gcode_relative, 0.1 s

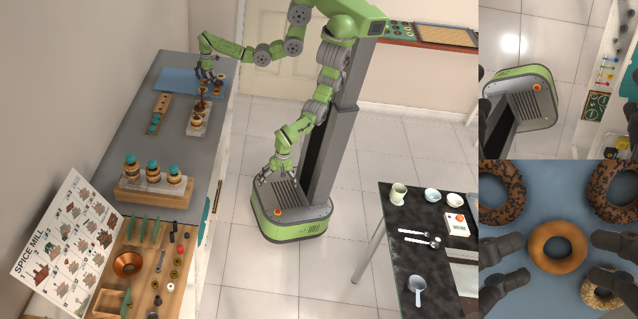R 497 -385 27, 0 0 -100, -42 91 0, 52, tips 18 -34 134, 18 34 133, -18 34 133, -18 -34 133. L 350 457 63, 0 0 -100, 97 -23 0, 126, tips 18 74 147, 18 -74 147, -18 -74 147, -18 74 147. Base. Camera 878 1526 1311, -22 -68 -70, -97 25 7

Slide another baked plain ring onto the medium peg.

T1 G91 G1 X0.6 Y0.6 Z-3.5 A0.0 B0.0 C0.0 S46.5
T1 M100 (index) 0.0 -2.7 -0.5
T1 M100 (middle) 0.0 -2.8 -0.5
T1 M100 (ring) 0.0 2.8 -0.5
